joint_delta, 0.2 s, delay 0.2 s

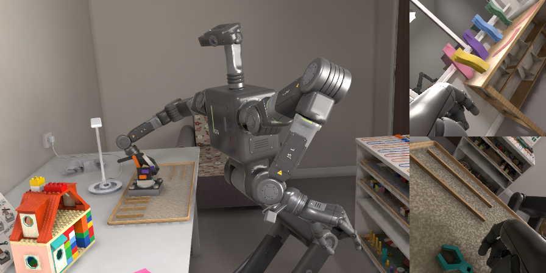R joints 31 78 -51 79 -87 102 15, 247 -551 32, 1 -1 -100, -95 31 -1, 15, tips 17 26 107, 17 68 108, 6 44 74, -10 40 66, -21 39 60. L joints 8 119 -62 126 62 -89 158, 46 622 170, -37 25 -89, 52 -74 -42, 35, tips 15 -12 124, 15 -81 125, 7 -44 74, -10 -41 66, -22 -39 60. Torso joints 283. Base. Camera 665 1323 696, -35 -90 -24, -92 38 -7

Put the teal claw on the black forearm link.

R496475492472484492485499t501499500i500500500m500500500l501500500 L500500500500500500500501t500500500i500500500m499500499r500500500l500500500 B500500500
